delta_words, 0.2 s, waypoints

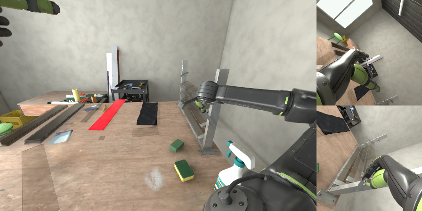R 225 269 572, 41 84 35, -16 -31 94, 18, tips 15 29 124, 21 63 125, 4 61 126, -12 59 122, -27 67 110. L -206 -57 220, 27 -8 96, 96 2 -27, 96, tips 15 12 123, 21 -106 124, 4 -106 125, -13 -107 122, -28 -104 102. Camera 575, 0 41 91, 100 0 0

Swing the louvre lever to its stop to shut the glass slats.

R right 1 down 2 tipaway 0 close 5t500504500i500496500m500501500r500494500l500494500 L right 0 tipaway 0
